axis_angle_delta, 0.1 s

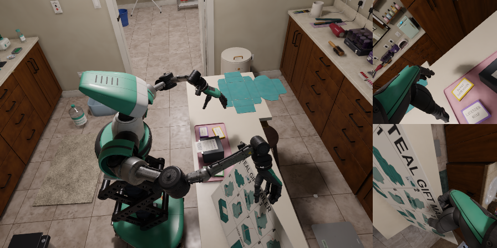R 606 -396 1119, -34 -65 -68, 77 23 -60, 17, tips 15 30 125, 21 63 125, 4 62 125, -13 60 122, -28 60 110. L 477 225 1061, 0 0 -100, -100 0 0, 96, tips 15 12 123, 21 -106 124, 4 -106 125, -12 -107 122, -28 -104 102. Base. Camera 411 -906 2007, -7 73 -68, 100 1 -8

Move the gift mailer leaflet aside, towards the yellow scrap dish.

right position: 1.7 0.5 3.2; gripper: 3.6; thumb: 0.1 -0.9 0.0; index: 0.0 1.0 0.0; middle: 0.0 1.0 0.0; ring: 0.1 1.3 -0.1; little: 0.1 1.2 -0.1
left position: 0.0 0.0 0.0
